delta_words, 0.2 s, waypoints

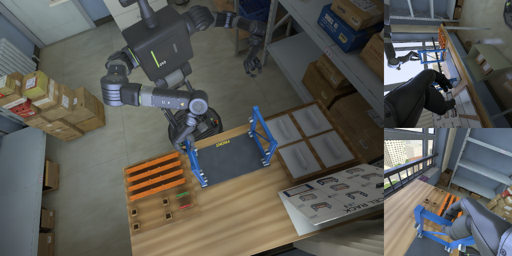R -168 772 290, 10 94 -33, -96 0 -30, 9, tips 16 33 124, 24 57 125, 7 57 125, -10 43 56, -22 42 51. L 179 896 745, 40 64 -66, 85 0 52, 24, tips 15 -27 124, 24 -67 125, 6 -66 125, -10 -40 66, -21 -39 60. Base. Camera 1069, -17 88 44, 98 19 0

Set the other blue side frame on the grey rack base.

R right 0 cw 1 close 9t501517494i498491497m499493497r500500500l500500500 L right 0 tipaway 0 close 1t500500500i500500500m500501500r499500500l501500500 B499500500
